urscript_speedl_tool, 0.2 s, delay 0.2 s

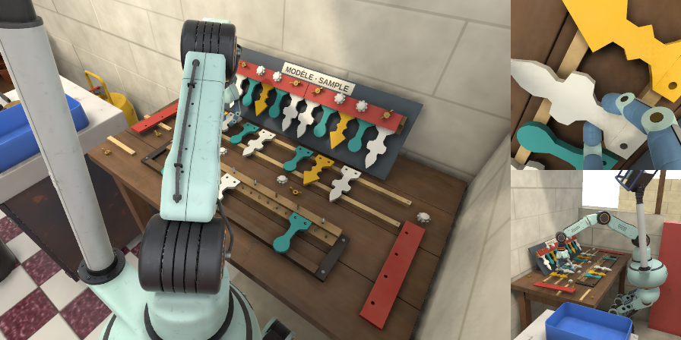R -115 636 869, -5 100 -6, 60 8 79, 70, tips 0 -95 140, 16 6 149, -16 5 149. Base. Camera 676, -1 71 70, 100 2 0

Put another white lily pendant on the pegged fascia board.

speedl(in_tool([0.022, -0.111, -0.081, 0.00, 0.00, 0.00]), a=5)
rq_move(156)
set_thumb([0.000, 0.000, 0.000])
set_index([0.000, 0.000, 0.000])
set_middle([0.000, 0.000, 0.000])
set_base([0.000, 0.000, 0.00])
